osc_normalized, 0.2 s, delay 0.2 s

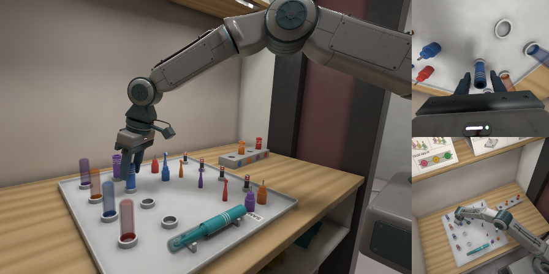R 658 409 62, 20 14 -97, -57 82 0, 45. Base. Camera 102 627 284, 73 -65 -21, -66 -75 3

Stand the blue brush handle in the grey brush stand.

[0.000, 0.000, 0.000, 0.000, 0.000, 0.000, 0.99, 0.000, 0.000, 0.000]
